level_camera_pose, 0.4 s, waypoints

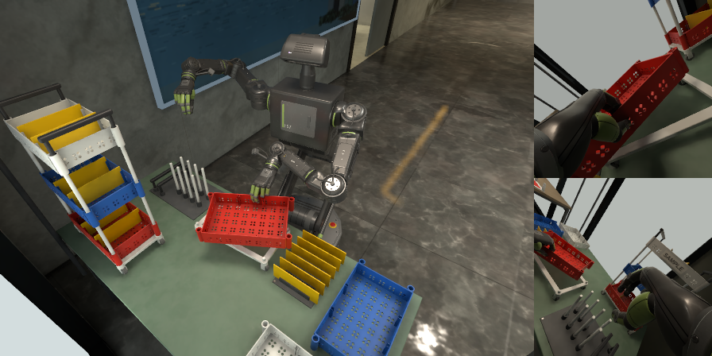R -361 601 1185, -3 92 -39, -7 -39 -92, 34, tips 15 22 124, 23 71 125, 6 72 125, -10 40 66, -21 39 60. L -62 854 877, -18 94 -31, 44 35 82, 0, tips 19 -45 122, 22 -59 123, 6 -51 125, -10 -43 56, -22 -42 51. Base. Camera 1002, -2 64 76, 100 2 0
R410650546497592461493461408034t500500500i500500500m500500500r500500500l500500500 L484713469482594469544535582000t500500500i500500500m500500500r500500500l500500500 B500500500

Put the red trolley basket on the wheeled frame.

Rr500500499l501500500 L485717470482593469544536582000t498460471i497524487m497526481r500500501l500500501
